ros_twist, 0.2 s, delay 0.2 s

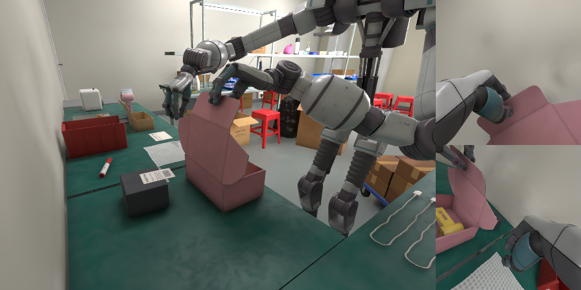R 731 -271 187, 13 6 -99, 87 47 15, 13, tips 22 41 153, 30 75 155, 6 75 154. L 711 7 285, 76 4 -65, -65 -5 -76, 0, tips 22 -51 152, 31 -69 155, 5 -69 156. Camera 1019 537 402, -47 -80 -38, -87 50 1

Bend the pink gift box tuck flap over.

right_twist: {linear: {x: 0.000, y: 0.000, z: 0.000}, angular: {x: 0.00, y: 0.00, z: 0.00}}
right_gripper: {position: 0.013}
right_thumb: {thumb_x: 0.000, thumb_y: 0.000, thumb_z: 0.000}
right_index: {index_x: 0.000, index_y: 0.000, index_z: 0.000}
right_middle: {middle_x: 0.000, middle_y: 0.000, middle_z: 0.000}
left_twist: {linear: {x: -0.001, y: 0.001, z: -0.057}, angular: {x: 0.04, y: -0.49, z: 0.04}}
left_gripper: {position: 0.000}
left_thumb: {thumb_x: 0.000, thumb_y: 0.000, thumb_z: 0.000}
left_index: {index_x: 0.000, index_y: 0.000, index_z: 0.000}
left_middle: {middle_x: 0.000, middle_y: 0.000, middle_z: 0.000}
